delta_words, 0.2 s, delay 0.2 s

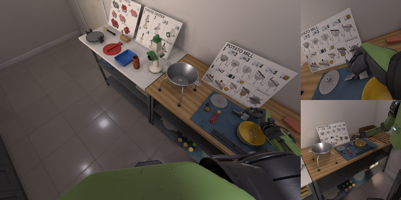R 595 675 347, -39 57 72, 88 0 47, 0, tips 14 35 124, 16 57 126, 6 44 67, -10 35 65. Base. Camera 1633, 0 85 52, 100 0 0

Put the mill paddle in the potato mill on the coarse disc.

R left 5 up 34 away 6 ccw 5 close 1t503528488i506472486m500500500r500500500 B500500500
